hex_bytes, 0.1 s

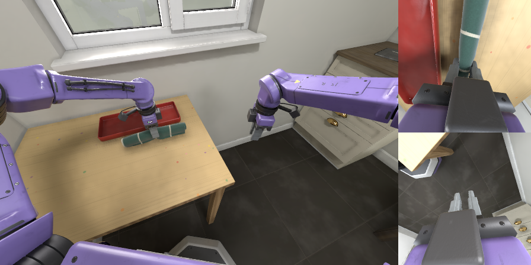R 215 438 375, 0 100 0, 9 0 100, 20. L -195 489 433, 0 100 0, 33 0 -94, 28. Base. Camera 534, 0 75 66, 100 0 0

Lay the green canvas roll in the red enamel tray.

800800800800800800CA08047F475D800800800B95800800800
